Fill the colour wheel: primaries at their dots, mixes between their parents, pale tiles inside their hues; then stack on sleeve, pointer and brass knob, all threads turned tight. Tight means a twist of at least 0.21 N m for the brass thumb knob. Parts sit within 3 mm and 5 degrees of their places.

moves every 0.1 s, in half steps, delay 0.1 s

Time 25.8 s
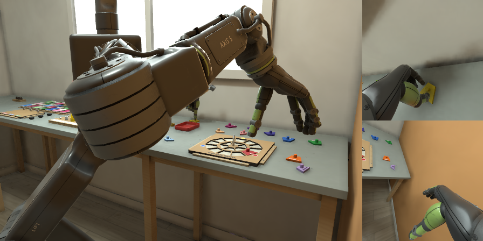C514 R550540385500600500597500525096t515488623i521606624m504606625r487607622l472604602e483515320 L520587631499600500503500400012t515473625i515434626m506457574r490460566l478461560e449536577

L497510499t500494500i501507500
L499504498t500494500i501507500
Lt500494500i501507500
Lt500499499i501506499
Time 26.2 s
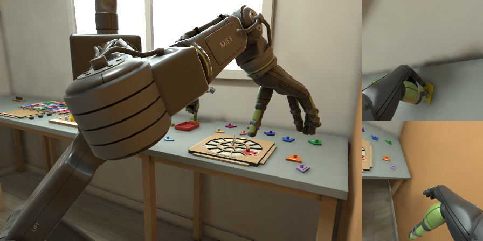C514 R550540385500600500597500525096t515488623i521606624m504606625r487607622l472604602e483515320 L519589631500600500502500400002t515466625i516442627m506457574r490460566l478461560e449537577

Lt500495498i501507498l501500499
Lt501490496i502510496m500500497r500500497l501500497
L500498500t501488496
L499494498m500500497r500500497l501500497
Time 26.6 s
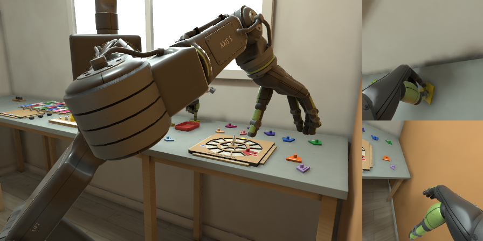C514 R550540385500600500597500525096t515488623i521606624m504606625r487607622l472604602e483515320 L519589630500600500502500400000t515465625i516444626m506457572r490460564l479461558e449537577

L503474493500506500500t501490498m500500497r500500497l501500497
L507450484500514500500m500500497
L516438460500530500500t501491497m500500497r500500497l500500498
L525444436498546501500
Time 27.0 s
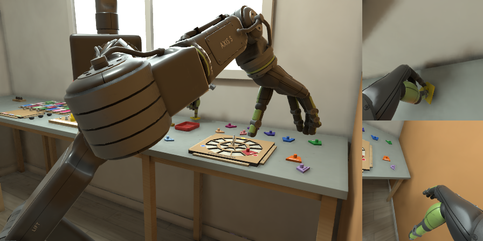C514 R550540385500600500597500525096t515488623i521606624m504606625r487607622l472604602e483515320 L521583628500600500495500400000t515464625i517443626m506457568r490460561l479461555e447535577

L532466418499560503500i501510497m500500497r500499497l500499498e471474510
L540486406499570503500
L541496401499574503500m500500497
L542498403498574501500m500499498r499499499l500499499
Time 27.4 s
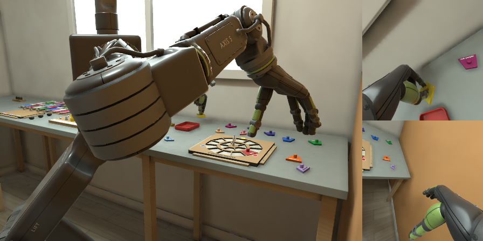C514 R549540385500600500597500525096t515488623i521606624m504606625r487607622l472604602e483515320 L529577610497600500450499413000t515465624i516443626m507456565r491460558l479460552e441530579

L542500403500576500500
L541500401501576502500
L541498401501574502500m500499499r500499499l500499499
L544498402500574500500
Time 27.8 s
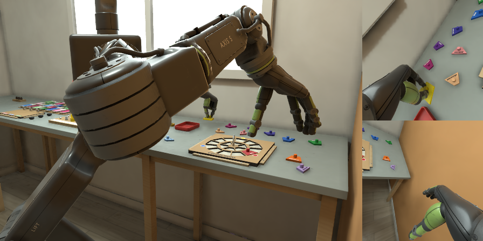C514 R550540385500600500597500525096t515488623i521606624m504606625r487607622l472604602e483515320 L538577589496600503412498453000t515465624i516443626m507455564r490459557l479459552e441530579

L542498403500574500500
L540498404501574502500
L540498404503574501500
L542498403503574501500
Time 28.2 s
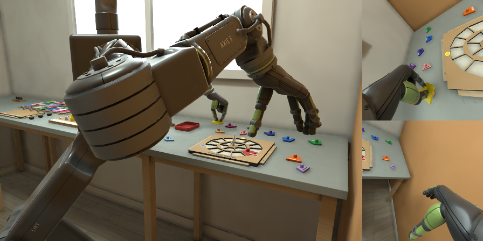C514 R550540385500600500597500525096t515488623i521606624m504606625r487607622l472604602e483515320 L547577568497600505400497507001t515465624i516443626m507455563r490458556l478458551e448535577

L542498403503576501500
L540496406502574499500
L536498408502572499500
L535498414502566499500
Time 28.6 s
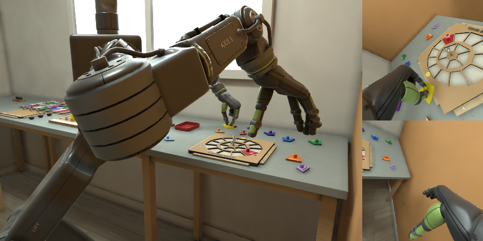C514 R550540385500600500597500525096t515488623i521606624m504606625r487607622l472604602e483515320 L557577547501600508419496559001t515465624i516443626m507455563r490458556l478458551e463540572

L530500426502556499500
L525504441502546499500
L516518460501532497500
L508530474499522498500
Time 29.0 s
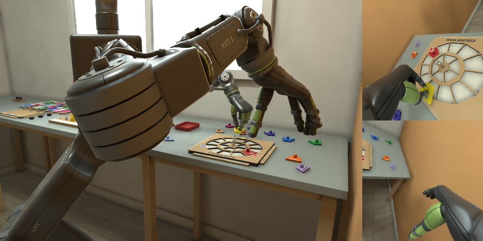C514 R550540385500600500597500525096t515488623i521606624m504606625r487607622l472604602e483515320 L563578532504600508448495585001t515465624i516443626m507455563r490458556l478458551e478542564

L502526487
L501514497500504500500
L498506501
hold
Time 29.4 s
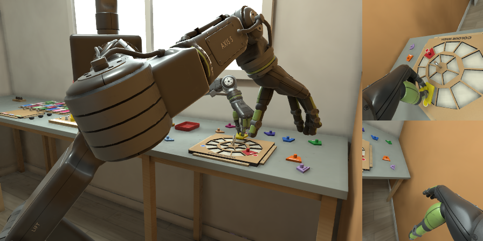C514 R550540385500600500597500525096t515488623i521606624m504606625r487607622l472604602e483515319 L564583529505600508455495589001t515465624i516443626m507455563r490458556l478458551e481544561

hold
hold
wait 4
L500502504497500499500
L500506507496498498500t502491498i501510496r500499500
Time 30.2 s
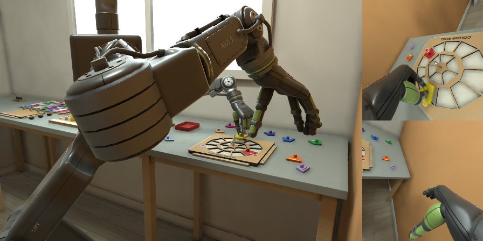C514 R550540385500600500597500525096t515488623i521606624m504606625r487607622l472604602e483515320 L564583529505600507455496589001t515465624i516443626m507455563r490458556l478458551e481544561

L499508505497498499500
L499508505497500499500
L499508503
L498508501
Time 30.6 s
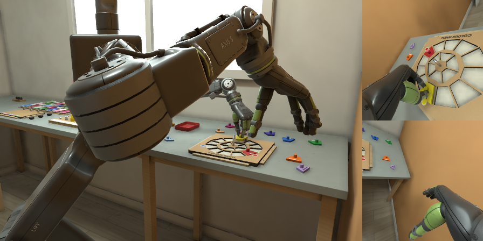C514 R550540385500600500597500525096t515488623i521606624m504606625r487607622l472604602e483515320 L565585530505600505454498589001t516465625i516444626m507455563r490457556l478458551e481545560

L496504498
L494502494
L496500498495500503500
L499502503488500507500
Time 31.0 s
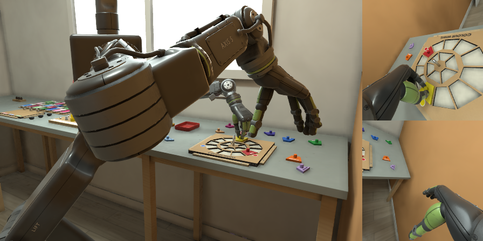C514 R550540385500600500597500525096t515488623i521606624m504606625r487607622l472604602e483515320 L564587530505600505454498589001t515465625i516444626m507455563r490457556l478458551e480545560

L500504504488500507500
L500504504493500504500
L499502503
Lt501492498i501508498
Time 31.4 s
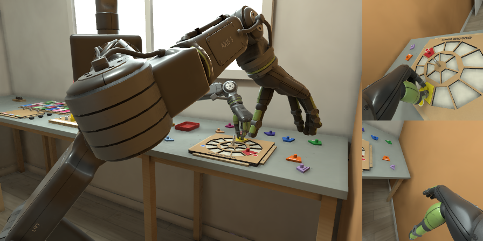C514 R550540385500600500597500525096t515488623i521606624m504606625r487607622l472604602e483515320 L565587530501600498454503589001t516465625i516444626m507455563r490457556l478458551e482546559

Lt501493498i501507498m500501501l500500501
Lt501495498i501505498m500501502r500500502l501501502
Lm500501503r500501503
Lm500501503l501501502
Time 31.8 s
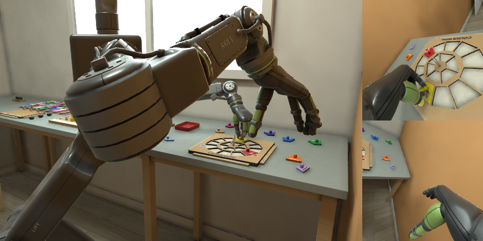C514 R550540385500600500597500525096t515488623i521606624m504606625r487607622l472604602e483515320 L565588530501600498454502589001t516465624i516443626m507456564r490458558l479459552e482546559

Lr500501502
hold
Rm500499500
Ri498500500m500485500r500492501l500499501
Ri496500500m500453485r500462496l502480507
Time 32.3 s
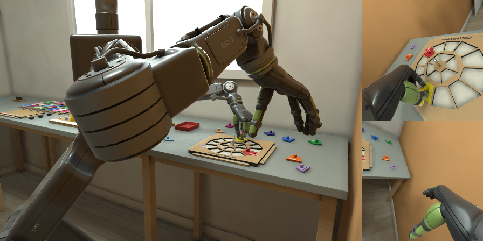C514 R550540385500600500597500525096t515488623i521606624m504605625r487606622l472604602e483515320 L565588530501600498454502589001t516465624i516443626m507456567r490459560l479460554e482546559

Ri495500500m501446465r502438471l505448498
Rm502461454r502449450l507439471
Ri498500500m502484466r503477453l505462452
Rl502489465
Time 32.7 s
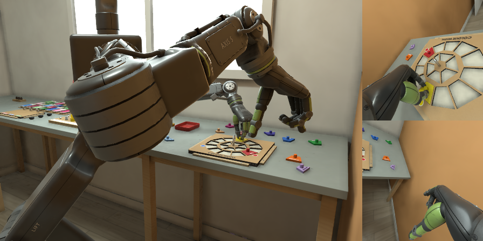C514 R550540385500600500597500525072t515488623i516604624m505546584r490541582l478541587e483515320 L564588530501600498454502589001t516465624i516443626m507456567r490459560l479460554e482546559

Rl500501484
Rr500500498
R502498508t500511501i500489501r500500499l500500497 Lt500497499i500503499
R509498523500498500500i500489502 L498498501500498500500t500501500i500501500
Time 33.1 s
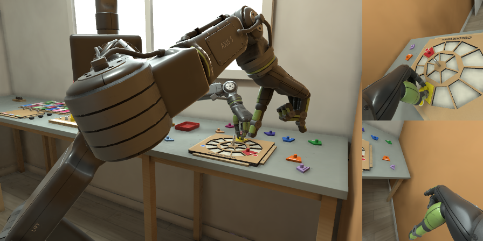C514 R550540385500600500597500525070t515488623i515605624m506543575r490540567l479539561e483515320 L564588530501600498454502589001t516465624i516443626m507456567r490459560l479460554e482546559

R519504551500494500500t500514501i500486501 Lt500502500i500498500
R530514585500492500500t500512500i500488500 L498498501500498500500t501504500i500496500
R528532614500490500500t500513500i500489500 L497486502t500504500i499495500
R520552635499488498500t500512500i500489500 L493468504t500502500i499495500m500500501r500500501l500500501e497484514
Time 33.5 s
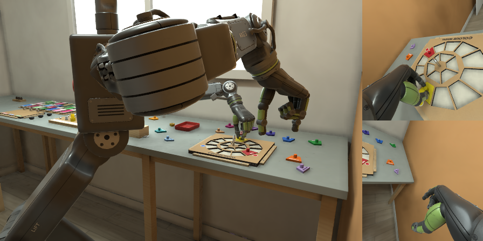C514 R555543398500600500596500529043t515506625i515586626m506543575r490540567l478539560e493505322 L564587530501600498453502588005t516469624i516440626m507456567r490459560l479460554e482546559

R507564640499488498500t500511500i500488500e628424594 L477446509500488500500m500501503r500501503l500501502
R498566637502488499500t500510500i500488500e622446611 L454428516500472500500m500500505r500502503l500502503
R490566620502490499500t500509500i500489500e605476610 L426418528500454500500t500503500i500497500m500500505r500501503
R490564597502492499500t500509500i500494500e584504601 L401416538500436500500t499503500m500500502l500500502
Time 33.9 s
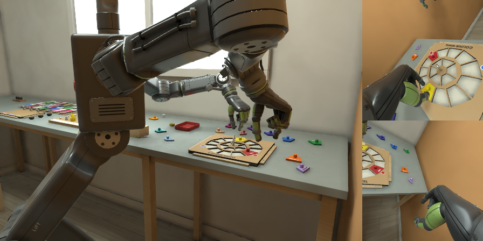C514 R557557427499600499593501537022t515520625i515571626m506543575r490540567l478539560e520488341 L558575533501600498441502580009t516470624i515436626m507457571r490460563l479461557e476542565

R495558570502494499500t500502499i500495499m500500499r500500499e561516578 L386416540499426503500m499500502r500500502
R500544542t501512497i502485496m500500497r500500497l501501498 L383418537499426503500l501500502
R501530521t500503499i500495499m500501500r500500499l501500500 L385418538499426503500r500500502
R501516506t501510498i501492498m500500498r500500498l500500499 L389418536499426503500l500500501
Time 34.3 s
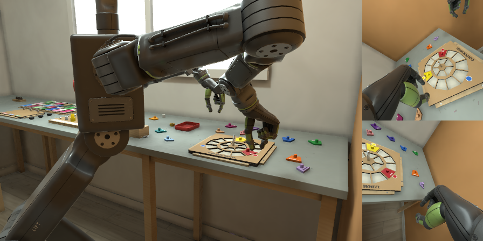C514 R556569441500600499591501540006t516530623i517559624m507543573r490540565l479539558e534490359 L534558543502600500408502538012t515473624i515434626m506457574r490460565l479461559e447530579

Rt499496502i498508502m500500502r500500501l500500501 L397422534499430503500
R500500496i499508502l500500501 L409434531499438503500
L429452526499450503500
L449472519499464503500
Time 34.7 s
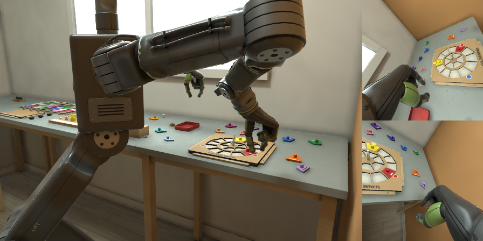C514 R556570441500600500592500540011t515528624i515565625m507543574r490540565l479539559e535491360 L513542550501600500401501490013t515473624i515434626m506457574r490460566l479461559e422504580

L467490511499478503500
L482496506498488501500
L492498502
hold
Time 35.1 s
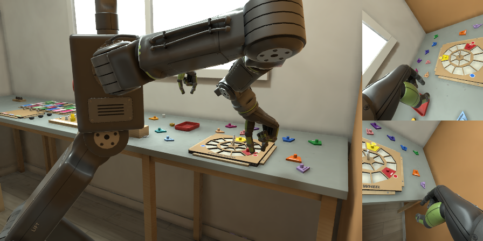C514 R556570441500600500592500540013t515527625i515566626m507543575r490540566l479539560e535492360 L507540552500600499403500475013t515473624i515434626m506457574r490460566l479461559e413493576

hold
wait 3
L501498497
hold
hold
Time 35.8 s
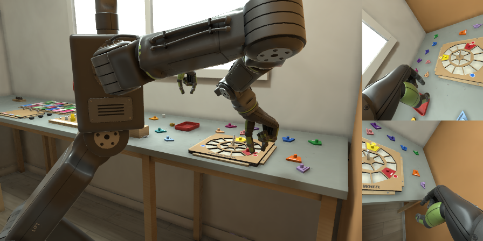C514 R556570441500600500592500540013t515527625i515566626m507543575r490540566l479539560e535491360 L507540552500600499403500475013t515473624i515434626m506457574r490460566l479461559e412493576

hold
B500500502
B500499508
B501498518
L498496497 B501498528
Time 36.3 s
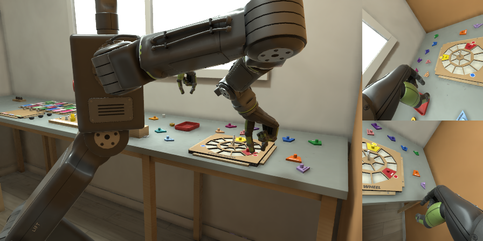C514 R557570442500600500591500541013t515527625i515566626m507543575r490540566l479539560e536491361 L506540553500600499403500475013t515473624i515434626m506457574r490460566l479461559e411493576

B501497537
B501496545
R498498497 B501495553
B502495559
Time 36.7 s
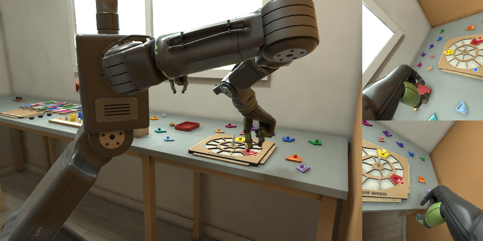C514 R557570453500600500586500551013t515527625i515566626m507543575r490540566l479539560e545491370 L495540558500600499407500464013t515473624i515434626m506457574r490460566l479461559e399493571

B502495566
B502494571
B502494575
B502494578
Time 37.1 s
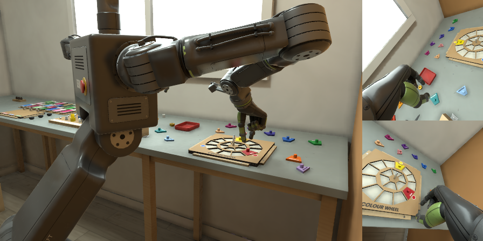C514 R555570473500600500575500566013t515527625i515566626m507543575r490540566l479539560e560492389 L474540564500600499415500447013t515473624i515434626m506457574r490460566l479461559e377493557

B502494581
B503493581
B503493581
L501498497501500502500 B502493580
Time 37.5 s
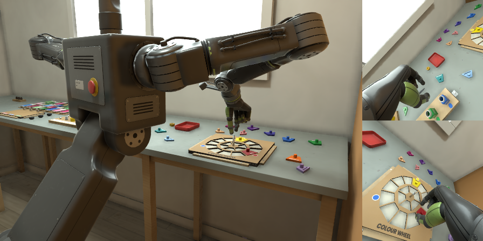C514 R548570497500600500557500582013t515527625i515566626m507543575r490540566l479539560e572491416 L447540565501600500430500428013t515473624i515434626m506457574r490460566l479461559e354493536

B502494578
L501498497 B502494573
B502494568
B502495564
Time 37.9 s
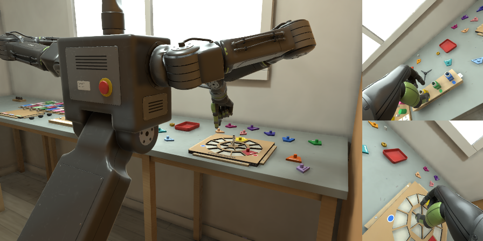C514 R535570517500600500536500593013t515527625i515566626m507543575r490540566l479539560e578491445 L421540561500600500449500414013t515473624i515434626m506457574r490460566l479461559e338493511

B502495558
B501496550
B501496541
B501497532
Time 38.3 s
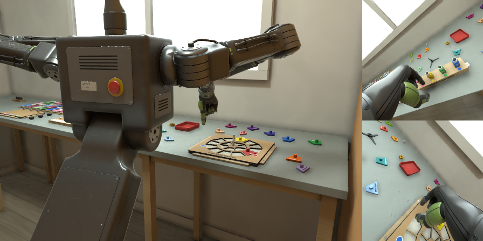C514 R523570531500600500519500598013t515527625i515566626m507543575r490540566l479539560e577491467 L403540553500600500465500406013t515473624i515434626m506457574r490460566l479461559e330494489

B501498524
B500499515
hold
hold
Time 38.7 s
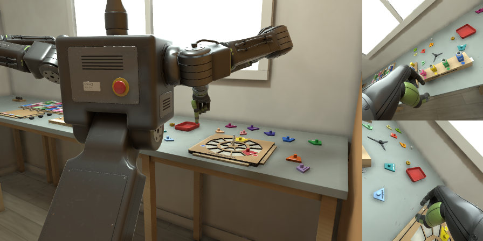C514 R517570536500600500511500599013t515527625i515566626m507543575r490540566l479539560e576491476 L396540549500600500473500404013t515473624i515434626m506457574r490460566l479461559e327494480

hold
hold
R503498498
R518498499500504500500
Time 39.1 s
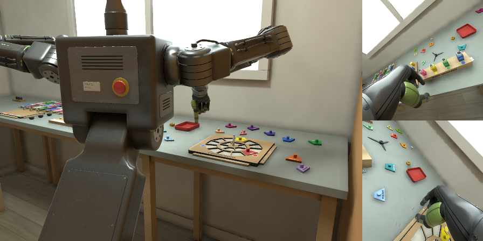C514 R517570536500600500511500599013t515527625i515566626m507543575r490540566l479539560e576492476 L396540549500600500473500404013t515473624i515434626m506457574r490460566l479461559e327494479

R539498500500508500500
R576498499500514500500
R606498497501520502500e542526422
R626500497501524502500
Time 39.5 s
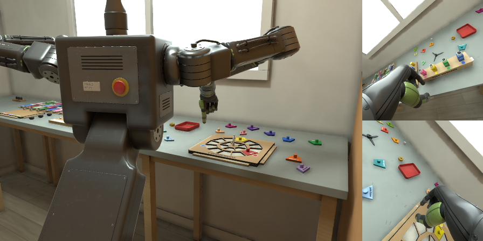C514 R528570536500600500519500598013t515527625i515566626m507543575r490540566l479539560e580493470 L395540549500600500472500404013t515473624i515434626m506457574r490460566l479461559e327494480

R636500498500526500500
R637498500500528500500
R637498500500528500500
R637504500501526497500
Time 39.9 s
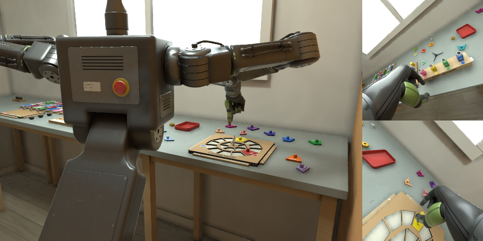C514 R557570536499600500538501592013t515527625i515566626m507543575r490540566l479539560e587498452 L396540549500600500473500404013t515473624i515434626m506457574r490460566l479461559e327494479

R635512501501526497500
R637520500500528500500
R634524499500526500500
R630524499502526499500
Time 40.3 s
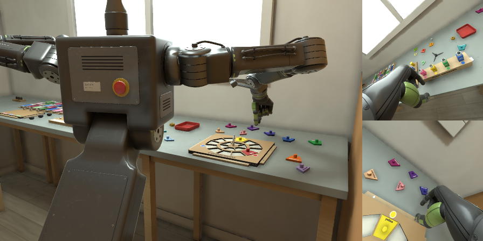C514 R587574536499600500556501583013t515527625i515566626m507543575r490540566l479539560e588502444 L396540549500600500473500404013t515473624i515434626m506457574r490460566l479461559e327494479

R624524501502524499500
R605522500502520499500e498502520
R583522499501518497500
R558516500501512497500
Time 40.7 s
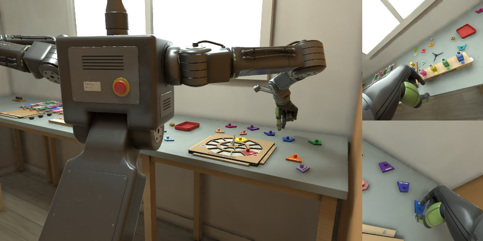C514 R612579536499600500569500573013t515527625i515566626m507543575r490540566l479539560e588504445 L396540549500600500473500404013t515473624i515434626m506457574r490460566l479461559e327494479

R535514500500508500500
R517506501
R504502500
hold
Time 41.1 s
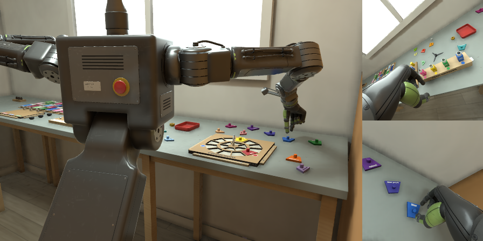C514 R619582536499600500572500569013t515527625i515566626m507543575r490540566l479539560e588505449 L396540549500600500473500404013t515473624i515434626m506457574r490460566l479461559e327493479

R499498498
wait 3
R499498498
hold
R497498499
hold
hold
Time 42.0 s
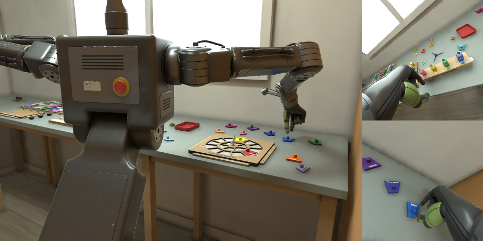C514 R619582536500600500572500569013t515527625i515566626m507543575r490540566l479539560e588505449 L396540549500600500473500404013t515473624i515434626m506457574r490460566l479461559e327493480

hold
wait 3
R497510499
R496522500499500498500
R497528499e501518509
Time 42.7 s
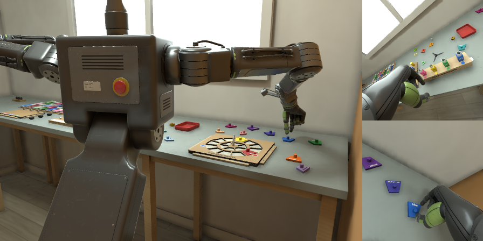C514 R619584536500600500572500569013t515527625i515566626m507543575r490540566l479539560e588506449 L396540549500600500473500404013t515473624i515434626m506457574r490460566l479461559e327493480

R498528501t500507500i500494500
R500522500
R500510500t500507500i500494500
R499504498t500506500i501494500
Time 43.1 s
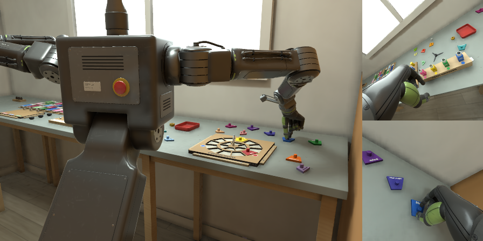C514 R619590537500600500572500569004t515533625i515561626m507543575r490540566l479539560e587509451 L396540549500600500473500404013t515473624i515434626m506457574r490460566l479461559e327494480

Rt500506500i501494500
Rt500503499i500497499
Rt501506498i501493498m500500499l500500499
Rt501510496i502489496m500500497r500500497l500500497
Rl501500497
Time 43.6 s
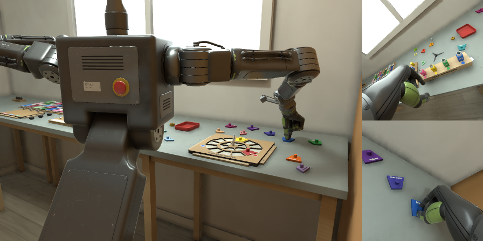C514 R618590537500600500572500569000t515536625i516558626m507543575r490540566l479539559e587509451 L396540549500600500473500404013t515473624i515434626m506457574r490460566l479461559e327494480

R499494498500498500500t501510497m500500497r500500497
R493472497500496500500m500500497r500500497l501501498
R483444494502490499500m500500497l500500498
R460418487502474499500m500500497r500500497l500500498
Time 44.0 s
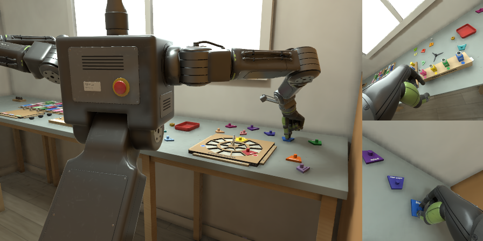C514 R618588537500600500571500570000t515536625i516557626m507544571r490540562l479539556e588508450 L396540549500600500473500404013t515473624i515434626m506457574r490460566l479461559e327494480

R437408477502456499500m500500497r500500497l500500498
R413422471502440499500
R396448467502430499500m500500497r499501498l500501498
R391474465503424501500
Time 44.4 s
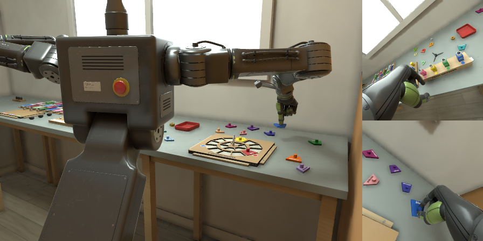C514 R606571533501600501548498588000t515536625i516557626m507544567r491540559l479540553e589506436 L396540549500600500473500404013t515473624i515434626m506457574r490460566l479461559e327494480

R391490465503424501500m500500497
R390498468503424501500m500501498r500501499l500501499
R390500468502424503500
R390500468502424503500
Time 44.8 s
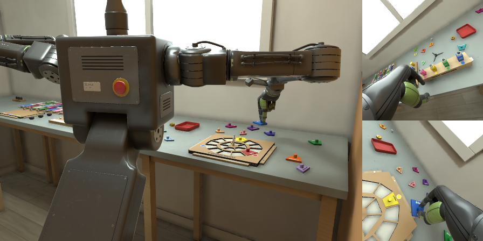C514 R582568525501600504494496600000t515536625i516557626m507544564r490541557l478541552e588508425 L396540549500600500473500404013t515473624i515434626m506457574r490460566l479461559e327494480

R392502467502424503500r500501499
R392502467502424503500
R390502468502424503500e503492528
R396508471500428504500e504488542
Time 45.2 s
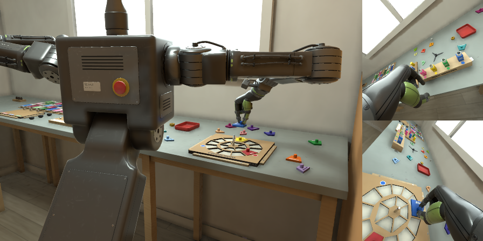C514 R559568518496600505442494581000t515536625i516557626m507545563r490542556l478541551e588508425 L396540549500600500473500404013t515473624i515434626m506457574r490460566l479461559e327494480

R405518473499434503500e503490552 Le500502500
R420542475499444503500e502498555
R438556481499456503500
R457556486499470503500
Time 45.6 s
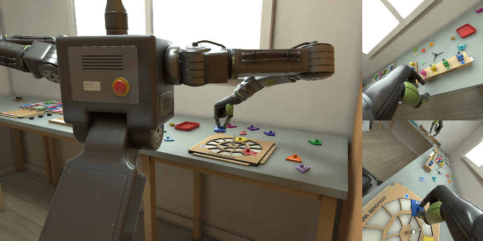C514 R538572512493600503411492544000t515536625i516557626m507545563r490542556l478541551e589506435 L396540549500600500473500404013t515473624i515434626m506457574r490460566l479461559e327494480

R474546492501482502500
R488528496500492500500
R496512498
hold
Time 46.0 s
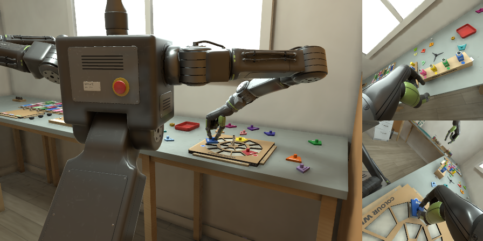C514 R532582510491600501405491529000t515536625i516557626m507545563r490542556l478541551e589508443 L396540549500600500473500404013t515473624i515434626m506457574r490460566l479461559e327494480

R500500500
Rt502511497m500500499r500501500
hold
hold
